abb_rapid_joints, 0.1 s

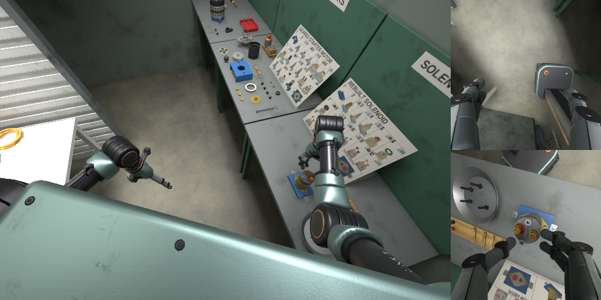R joints 26 -3 67 -12 -105 -50, 512 -250 953, -19 -16 -97, 62 74 -25, 39, tips 0 -25 146, 12 32 148, -12 30 149. L joints -27 44 123 39 -88 113, 294 360 979, 0 0 -100, 0 -100 0, 126, tips 0 75 145, 12 -74 147, -12 -74 147. Torso joints 915. Base. Camera 119 19 1660, 49 12 -86, 25 -97 0
T_ROB_R: MoveAbsJ [26.2,-2.8,67.4,-11.7,-104.7,-50.1], vmax, fine, tool0;
T_ROB_R: g_MoveTo 39.0;
T_ROB_R: Set_thumb [0.0,-24.9,145.9];
T_ROB_R: Set_index [11.5,31.9,147.8];
T_ROB_R: Set_middle [-11.5,30.4,148.5];
T_ROB_L: MoveAbsJ [-26.9,44.5,123.4,38.5,-88.3,112.8], vmax, fine, tool0;
T_ROB_L: g_MoveTo 126.1;
T_ROB_L: Set_thumb [0.0,75.1,145.4];
T_ROB_L: Set_index [11.5,-74.1,146.5];
T_ROB_L: Set_middle [-11.5,-74.1,146.5];
Set_torso [915.0];
Set_base [0.0,0.0,0.0];

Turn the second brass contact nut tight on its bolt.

T_ROB_R: MoveAbsJ [26.2,-2.7,67.4,-11.6,-104.8,-50.1], vmax, fine, tool0;
T_ROB_R: g_MoveTo 31.7;
T_ROB_R: Set_thumb [0.0,-24.9,146.1];
T_ROB_R: Set_index [11.5,24.3,146.6];
T_ROB_R: Set_middle [-11.5,24.1,146.8];
T_ROB_L: MoveAbsJ [-27.0,44.5,123.3,38.5,-88.2,112.8], vmax, fine, tool0;
Set_base [-0.2,-0.1,0.0];
